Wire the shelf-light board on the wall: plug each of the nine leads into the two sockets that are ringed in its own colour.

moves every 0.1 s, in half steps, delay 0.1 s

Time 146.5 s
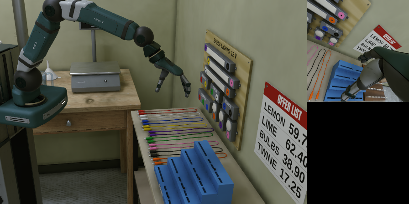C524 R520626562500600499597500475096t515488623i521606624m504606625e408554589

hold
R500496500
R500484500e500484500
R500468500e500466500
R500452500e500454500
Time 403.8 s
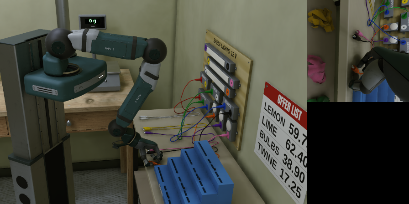C524 R507712562543578454574500568011t517529606i518565608m506543574e502588567

R490500503
hold
hold
hold
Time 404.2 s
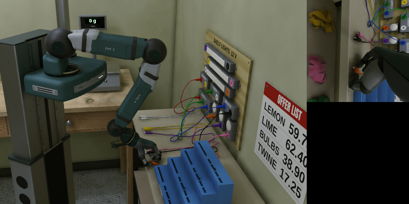C524 R505712563543578454573500568011t517529606i518565608m506543574e501588567

hold
Rt500505500i500495500
hold
Ri501495500
Ri501495500
Ri500495500
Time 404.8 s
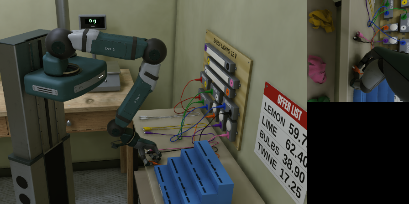C524 R505712563543578454574500568004t517533606i518561608m506543574e501588567

Rt501497500i500499500
R498500499t501501498i501498498m500500499
Rt501505497i501495496m500500497
Rt500507497i501493496
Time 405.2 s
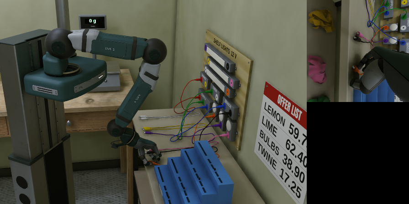C524 R505712563543578454574500568003t518533606i519558607m506543574e501588567

Rm500500497
Rt500506498i501492497m500500497
Rt501506498m500500497
Rt501506498m500500497
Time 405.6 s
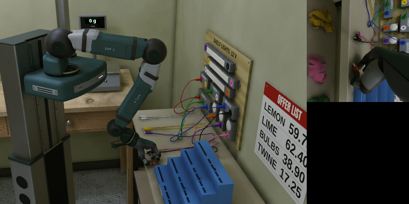C524 R505712563543578454574500568000t518535605i518557608m506544570e501588567

Rt501507497i502491495m500500497
Rm500500497
R502486501
R501464503m500500497
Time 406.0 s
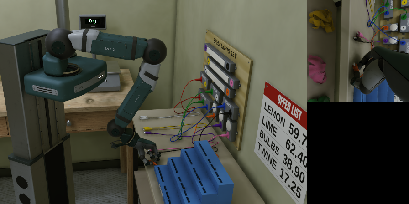C524 R505712563543578454574500568000t518535605i519557608m506544566e502587567

R506456524509500504500
R515466560523502512500
R524482590531506519500t500507498m500501499
R526494606535508525500
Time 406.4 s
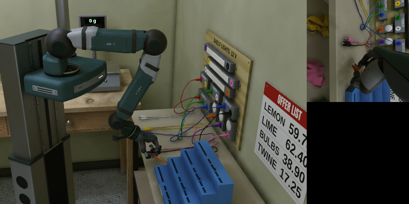C524 R507704571538584462574497567000t518535605i519557608m506544564e501575575

R526500612534510527500
R525504614532514528500
R524508607528514526500
R521516593523514524500
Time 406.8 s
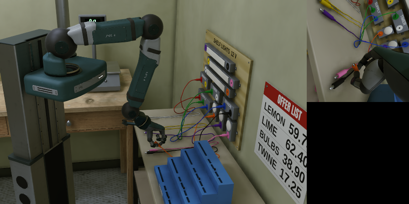C524 R512705594518596480580497560000t518536606i519557608m506545563e496567590

R512524567515510517500
R503530536508504507500
R496528516
R494520510500498500500
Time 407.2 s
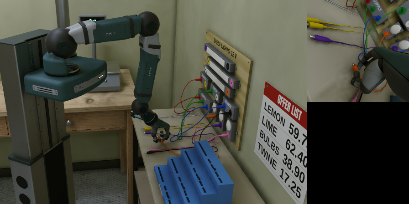C524 R514711605507599488584500555000t518535606i519557608m506545563e495571596

R494512510500496500500
hold
hold
hold
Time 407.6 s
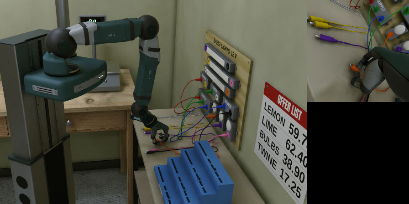C524 R513713607508599488583500556000t517535606i519557608m506545563e494572597

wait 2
Rt501504498i501494496
Rt500501499i500498499
Rt500498500i500502500
Rt500496502i500504500
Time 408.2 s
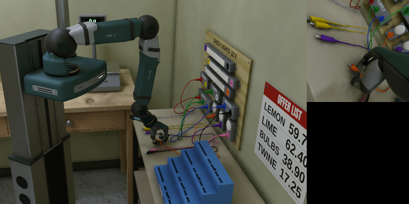C524 R513713607508599488583500556001t517535605i519557608m506545563e494572597

Rt500493501i500508500m500500501
Rt500492501i499508500m500499505
Rt500497500i499505500m500500506
Rm500500506
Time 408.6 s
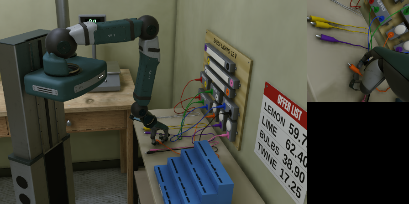C524 R513713607508599488583500556012t517527606i518565608m506544566e494572597

Rm500500506
Rm500499505
hold
Rm500500502
